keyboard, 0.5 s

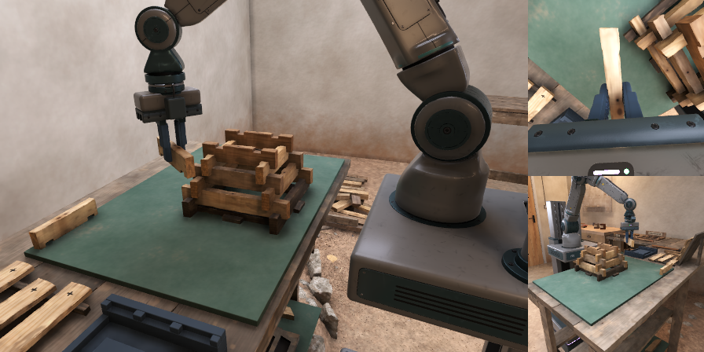R -178 235 660, 0 100 -1, 84 0 55, 17. Base. Camera 423, -1 40 92, 100 2 0

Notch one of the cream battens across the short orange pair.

> d56 r28 w88 e32 x17
